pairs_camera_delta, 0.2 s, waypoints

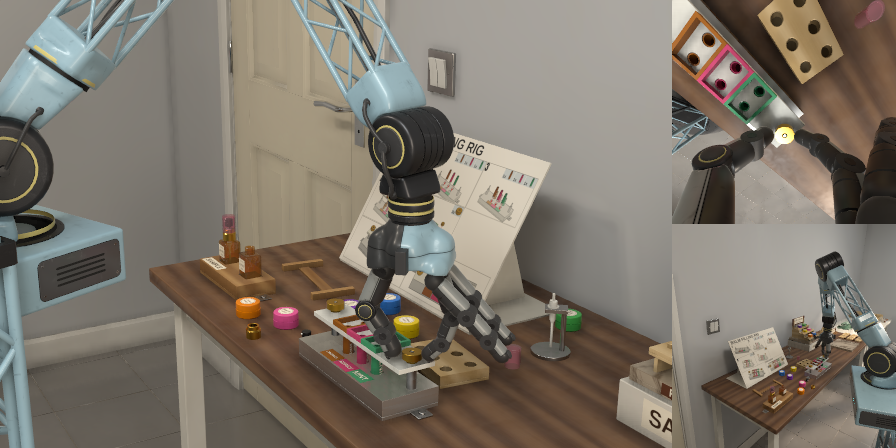R 101 161 1368, 2 96 29, 96 6 -27, 27, tips 0 -26 176, 30 122 159, 0 24 178, -30 124 157. Base. Camera 1452, 0 -96 -30

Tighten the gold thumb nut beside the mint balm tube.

position x=+0 y=+0 z=+0 rotation rx=+0.0 ry=+0.0 rz=-0.1 grip=-18 thumb thumb_x=+0 thumb_y=+4 thumb_z=-2 index index_x=+0 index_y=+1 index_z=-1 middle middle_x=+0 middle_y=-8 middle_z=-3 ring ring_x=+0 ring_y=-1 ring_z=+1 | base forward=+0 left=+0 turn_left=+0.0
